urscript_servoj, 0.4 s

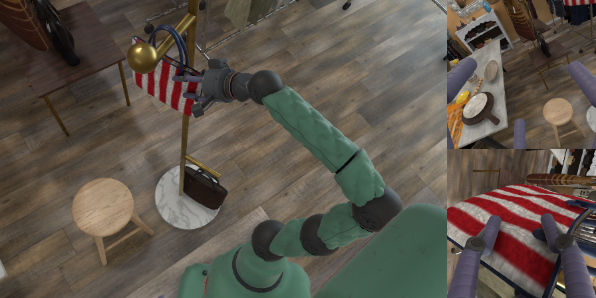R joints 32 -34 4 107 3 41 38, 357 -482 1461, 76 -26 -59, 65 26 72, 52. L joints -7 -41 14 131 69 41 86, 344 64 1448, 60 -79 -14, -79 -61 5, 102. Torso joints 304. Camera 266 57 2285, -4 -42 -91, -98 -17 12
servoj([0.5648, -0.5861, 0.0673, 1.8700, 0.0501, 0.7072, 0.6699]) # right
rq_move(126) # right
servoj([-0.1269, -0.7224, 0.2447, 2.2890, 1.2109, 0.7082, 1.5035]) # left
rq_move(0) # left
set_torso([0.304])

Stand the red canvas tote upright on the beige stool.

servoj([0.4509, -0.5870, 0.0589, 1.8609, 0.1340, 0.7774, 0.8808]) # right
rq_move(151) # right
